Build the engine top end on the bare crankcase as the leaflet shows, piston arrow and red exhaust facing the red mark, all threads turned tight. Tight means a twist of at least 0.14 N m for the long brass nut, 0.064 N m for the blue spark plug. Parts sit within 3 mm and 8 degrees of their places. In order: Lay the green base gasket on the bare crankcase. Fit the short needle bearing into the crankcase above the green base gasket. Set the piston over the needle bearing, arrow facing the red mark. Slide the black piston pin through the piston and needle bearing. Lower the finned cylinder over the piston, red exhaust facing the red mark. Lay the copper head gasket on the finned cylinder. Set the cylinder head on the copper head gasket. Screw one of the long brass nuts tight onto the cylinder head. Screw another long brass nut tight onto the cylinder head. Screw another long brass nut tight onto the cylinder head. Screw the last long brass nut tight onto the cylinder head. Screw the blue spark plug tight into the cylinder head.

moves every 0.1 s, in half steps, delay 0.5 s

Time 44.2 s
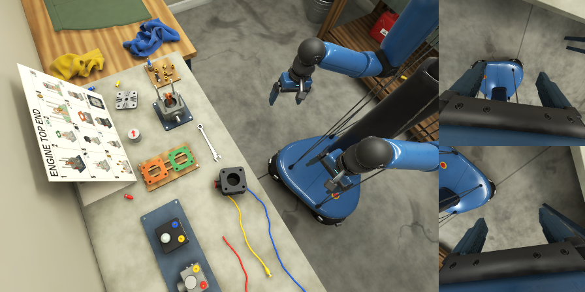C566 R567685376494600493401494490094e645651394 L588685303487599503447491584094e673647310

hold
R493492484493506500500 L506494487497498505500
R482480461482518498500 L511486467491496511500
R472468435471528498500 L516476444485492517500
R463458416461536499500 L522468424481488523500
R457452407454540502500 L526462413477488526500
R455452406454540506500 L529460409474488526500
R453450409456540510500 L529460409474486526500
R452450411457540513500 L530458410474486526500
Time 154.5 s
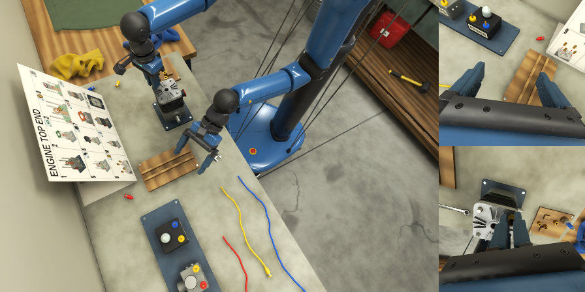C566 R449672382500600500420500560012e507609437 L481683314451564442424500565094e581646385

hold
hold
R499498502
R500498500500492500500
R501500498500452500500
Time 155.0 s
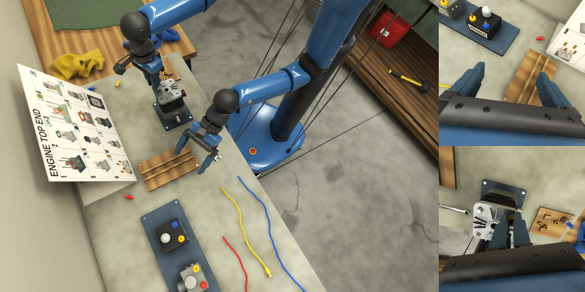C566 R449672382500600500420500560016e507609437 L481683314451564442424500565094e581646385

R501500498500408500500
R500498500500390500500
R500498500500386500500
R500500500499384502500
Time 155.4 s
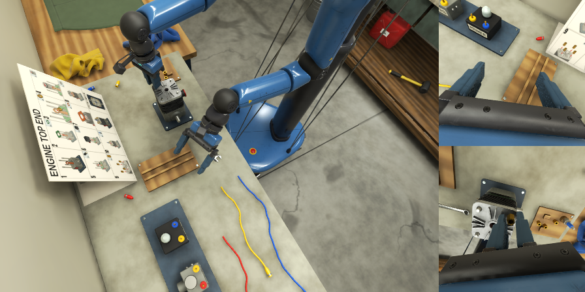C566 R449672383500600500416500554019e507609437 L481683314451564442424500565094e581646385

R500500500499386502500
R502500501500386500500
R500498500500386500500
R500500500500386500500
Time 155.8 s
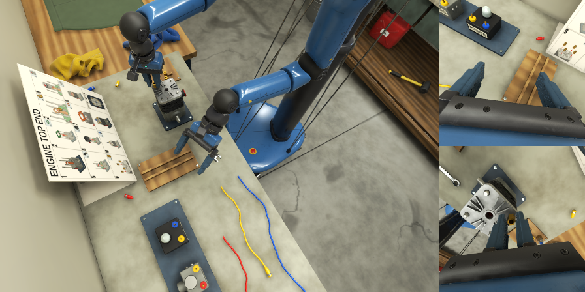C566 R449672383500600500401500485019e507609437 L481683314451564442424500565094e581646385

R500500500500386500500
R500498500500386500500
R500498500500386500500
R502500501500386500500
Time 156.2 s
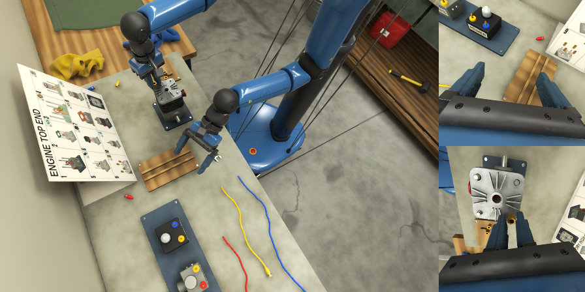C566 R449672383500600500458500409019e507609437 L481683314451564442424500565094e581646385

R502500501500386500500
R500500500500386500500
R500500500500386500500
R500500500500384500500
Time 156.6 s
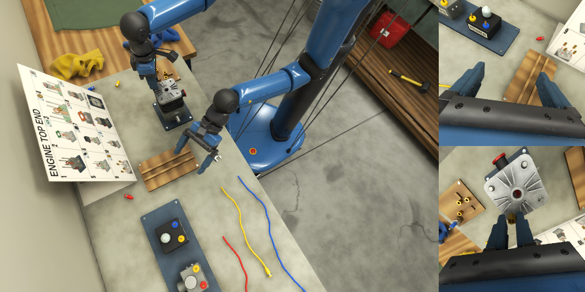C566 R449672382500600500542500409019e507609437 L481683314451564442424500565094e581646385

R502500501500386500500
R500498500500386500500
R500498500500386500500
R500498500499386502500
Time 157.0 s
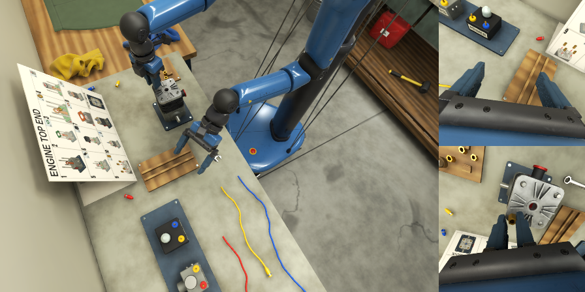C566 R449672382500600500593500464019e507609437 L481683314451564442424500565094e581646385

R502500501500386500500
R502500501500386500500
R500500500500394500500
R500500500500434500500
